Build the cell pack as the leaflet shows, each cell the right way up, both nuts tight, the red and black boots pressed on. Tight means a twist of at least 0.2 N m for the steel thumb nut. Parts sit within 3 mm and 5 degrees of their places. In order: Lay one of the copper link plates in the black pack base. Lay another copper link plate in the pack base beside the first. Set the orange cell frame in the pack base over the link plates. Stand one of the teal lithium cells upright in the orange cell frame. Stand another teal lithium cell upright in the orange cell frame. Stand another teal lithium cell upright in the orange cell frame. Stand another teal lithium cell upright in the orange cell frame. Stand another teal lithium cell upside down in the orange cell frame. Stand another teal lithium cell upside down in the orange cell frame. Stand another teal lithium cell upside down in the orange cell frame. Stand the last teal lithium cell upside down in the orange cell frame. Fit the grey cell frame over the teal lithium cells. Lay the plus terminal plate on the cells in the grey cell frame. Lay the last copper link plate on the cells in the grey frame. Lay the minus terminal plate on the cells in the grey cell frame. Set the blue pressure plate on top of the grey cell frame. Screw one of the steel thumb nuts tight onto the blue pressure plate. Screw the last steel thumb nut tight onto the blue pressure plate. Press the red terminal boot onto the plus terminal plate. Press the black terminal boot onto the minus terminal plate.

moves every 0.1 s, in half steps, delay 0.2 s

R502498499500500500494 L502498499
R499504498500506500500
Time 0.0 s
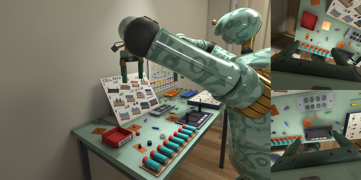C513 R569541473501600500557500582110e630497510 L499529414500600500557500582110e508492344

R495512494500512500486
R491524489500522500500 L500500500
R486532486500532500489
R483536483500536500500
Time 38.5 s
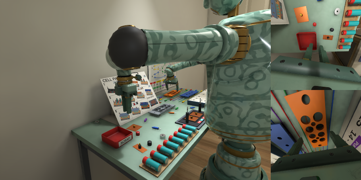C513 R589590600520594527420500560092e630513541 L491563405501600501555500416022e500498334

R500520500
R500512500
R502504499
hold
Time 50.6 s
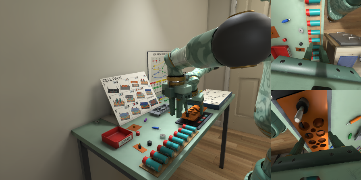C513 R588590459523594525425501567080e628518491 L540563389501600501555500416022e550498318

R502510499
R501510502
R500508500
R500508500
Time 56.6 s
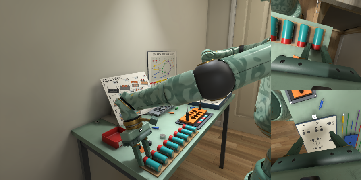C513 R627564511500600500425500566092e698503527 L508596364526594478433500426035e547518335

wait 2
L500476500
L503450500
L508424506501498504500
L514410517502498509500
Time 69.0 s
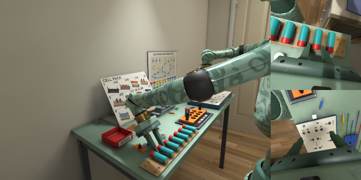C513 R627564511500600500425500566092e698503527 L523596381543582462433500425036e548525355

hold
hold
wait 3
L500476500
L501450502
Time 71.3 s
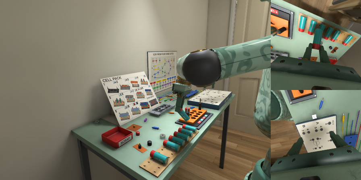C513 R627564512500600500425500566092e698503527 L551567415479598500445488418025e545511344

L546482555523496530500
L546482555523496530500
L546480555522498529500
L548478554522498529500
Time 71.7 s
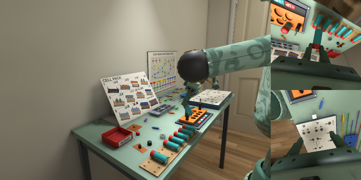C513 R627564511500600500425500566092e698503527 L560564425460591513449490415025e545511356

L548478554524498529500e524490594
L547480552524498529500e531488596
L544484549523498528500e537484594
L540492545519498523500e542470590
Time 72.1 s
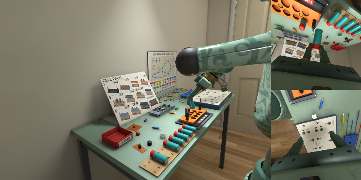C513 R627564512500600500425500566092e698503527 L571559438440574529452495412025e548509375

L530512532515498518500e543476576
L520536520510498512500e534506550
L511558509
L504570502
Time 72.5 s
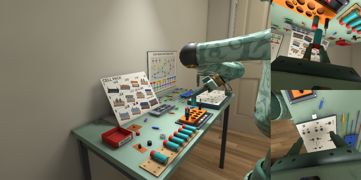C513 R627564512500600500425500566092e698503527 L579560447428559537454499411025e557504393

L502562499
L502544499
L502522499
hold
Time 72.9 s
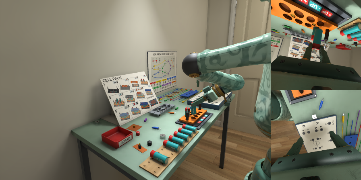C513 R627564512500600500425500566092e698503527 L579573448427558537454500411025e560513396

hold
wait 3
L502500499
L502500499501500502500
hold
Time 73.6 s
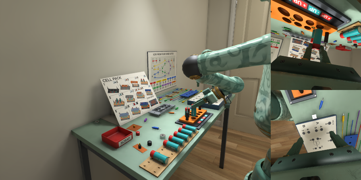C513 R627564512500600500425500566092e698503527 L580575448428558537454500411025e560515396

hold
hold
L500500500501498502500
L500504500501498504500
L500506500
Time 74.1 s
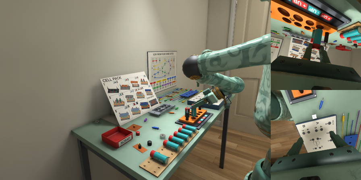C513 R627564512500600500425500566092e698503527 L580575448427558537454500411025e561516396

L502508499
L502508499
L502508499
L500506500
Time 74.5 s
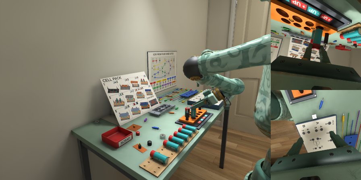C513 R627564512500600500425500566092e698503527 L580577448426556537455499411025e562517396

L500506500
L500504497
L502504499
L500506500
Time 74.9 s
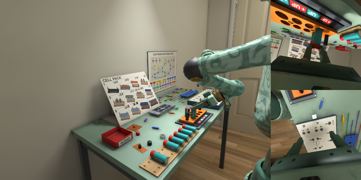C513 R627564512500600500425500566092e698503527 L579578448426556537455499411025e562518396

L500508500
L502508499
L502510499
L500508500
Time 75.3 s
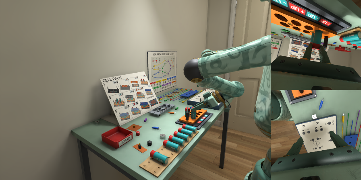C513 R627564512500600500425500566092e698503527 L579580448426556537455499411025e562519396

L500504500
hold
L502502499
hold
hold
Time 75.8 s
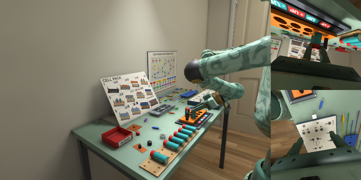C513 R627564511500600500425500566092e698503527 L580581448426556537455499411025e563520396

L500498500500500500500
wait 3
L500500500500500500510
L500500500500500500505
hold
hold
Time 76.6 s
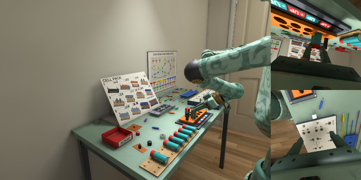C513 R627564511500600500425500566092e698503527 L580581448426556537455499411028e563520397

L500492497
L500472497
L496460495499500498500
L490464488495500494500
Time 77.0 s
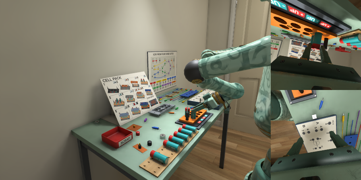C513 R627564512500600500425500566092e698503527 L580581448426556537455499411030e562520396

L479472475490502488500
L468478462485502482500
L459480451479502475503
L455480446477502472500
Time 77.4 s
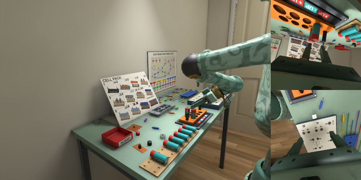C513 R627564512500600500425500566092e698503527 L578574446428559536454498411030e558514393

L452484443477504470500
L452494443479504468500
L453506440479504468500
L454512442477506470500
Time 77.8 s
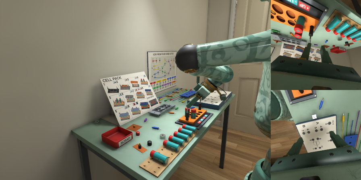C513 R627564512500600500425500566092e698503527 L568570434443578525451493413033e547506374

L454516442477506470500
L452516443479506468500
L454514442479506468503
L453514440480506467500
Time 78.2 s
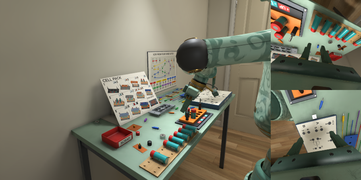C513 R627564511500600500425500566092e698503527 L557572422464592513446490416033e543504354

L454514442480506467500
L454514442480508467500
L454512442480508467500
L454510442482506466500
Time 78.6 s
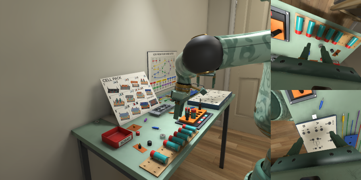C513 R627564511500600500425500566092e698503527 L547576410487599499441492420036e544504341

L455510444483506467500
L458510447484506469503
L466512456487506475500
L474516469490504482500
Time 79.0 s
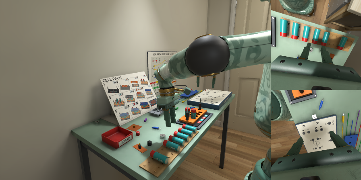C513 R627564511500600500425500566092e698503527 L537578397512598485435496424036e544505337

L485524482494502490500
L495534491
L499532498
L500518500
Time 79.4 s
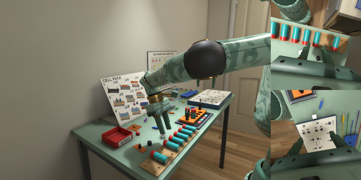C513 R627564512500600500425500566092e698503527 L531582390526594477433501426039e544507340

hold
hold
hold
hold
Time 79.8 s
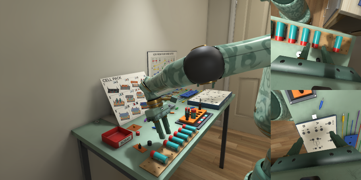C513 R627564512500600500425500566092e698503527 L531586390526594477433500426039e545510341

L500514500500500500496
L501530502500500503495
L501534502
L500528500
L500524500
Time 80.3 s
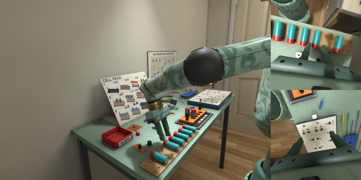C513 R627564511500600500425500566092e698503527 L531588390526594477433500426034e545511342

L500522500
hold
hold
hold
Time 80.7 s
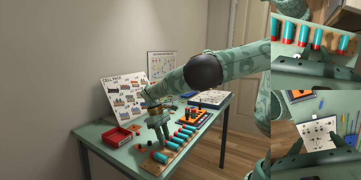C513 R627564511500600500425500566092e698503527 L531595390525594477433499426034e545515343

L502500499500500500466
hold
hold
hold
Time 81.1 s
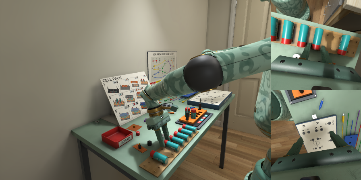C513 R627564511500600500425500566092e698503527 L531596390525594477433499426032e545515343

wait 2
L500476500
L503454503
L507446512505498503500
L518450524511500509500e497468481
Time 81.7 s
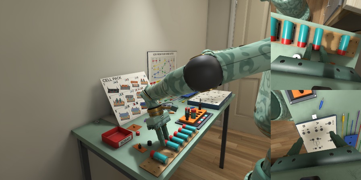C513 R627564512500600500425500566092e698503527 L531594390525594477433499426025e545514343

L529448541515500518500
L539446556521500525500
L544450562525500526500
L547454565525500526500
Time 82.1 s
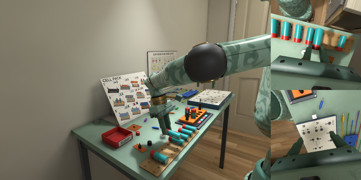C513 R627564511500600500425500566092e698503527 L533585394520596482433500426025e545508339

L547460565526500528500
L547462568526500528500
L547462568526500528500
L547462568526500528500
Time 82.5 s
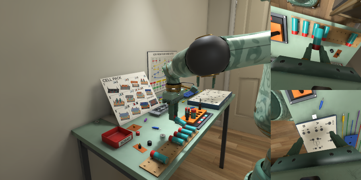C513 R627564511500600500425500566092e698503527 L544574409497600502433500426025e544504337

L545462566526500528500
L545462566526500531500
L547462565526500531500
L548462567526500528500
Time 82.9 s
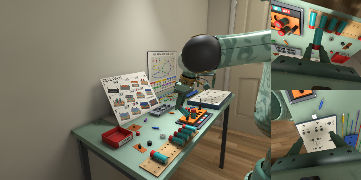C513 R627564511500600500425500566092e698503527 L554565424477595521433500426025e544503344

L547464568526500528500
L545470566524500529500
L547482565526500531500
L548492564527500529500
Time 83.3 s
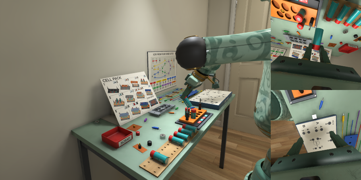C513 R627564511500600500425500566092e698503527 L564558438457582539433500426025e544502360

L548508564527502529500
L547522565526502528500
L548542564526500528500
L547556560525500526500
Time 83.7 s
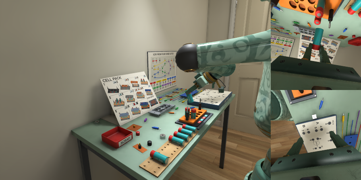C513 R627564512500600500425500566092e698503527 L574556452442562553433500426025e550507380

L540560547519500523500
L528558534514500517500e549548540
L514552517508500509500
L504542505
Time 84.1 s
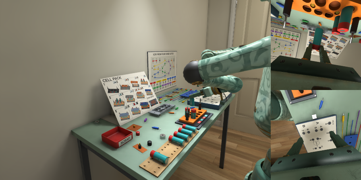C513 R627564512500600500425500566092e698503527 L584566465432539562433500426025e562522395

L499524498
hold
L500502497
hold
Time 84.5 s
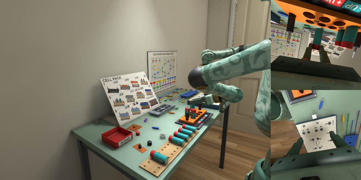C513 R627564512500600500425500566092e698503527 L586575467431534563433500426025e567527398

hold
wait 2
L499500498501500502500
L499502498500500503500
L500504497498498504500
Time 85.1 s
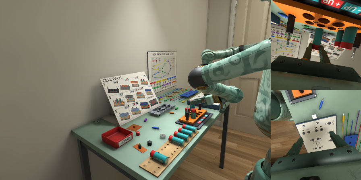C513 R627564512500600500425500566092e698503527 L586575467431535563433500426025e567527398

L502506499
L502506499
L499508498
L499508498
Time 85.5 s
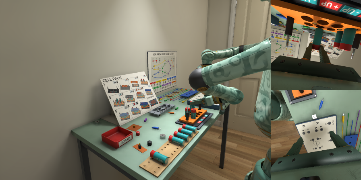C513 R627564512500600500425500566092e698503527 L585576467429534562433498425025e568528398

L502506499
L503504500
L502504499
L500504500
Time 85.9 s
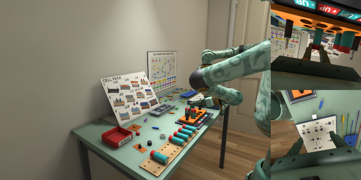C513 R627564512500600500425500566092e698503527 L585578467429534562433498425025e568529398

L499508498
L500510500
L502510499
L502508499
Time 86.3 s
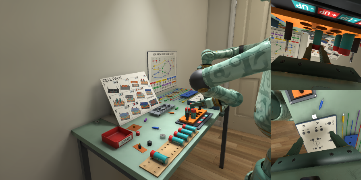C513 R627564512500600500425500566092e698503527 L585580467429534562433498425025e569530398

L502506499
hold
hold
L500500500500500500500
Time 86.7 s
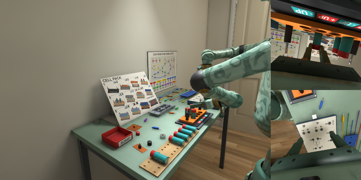C513 R627564511500600500425500566092e698503527 L585581467429533562433498425025e570531398

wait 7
L500500500500500500510
L500500500500500500505
hold
hold
L502494499
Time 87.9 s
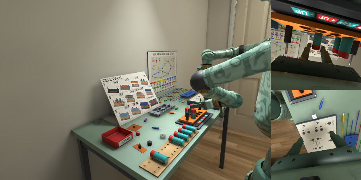C513 R627564512500600500425500566092e698503527 L585581467429533562433498425030e570531398

L502478499
L497462497499500498500
L494464492496500495500
L489472483492500491500
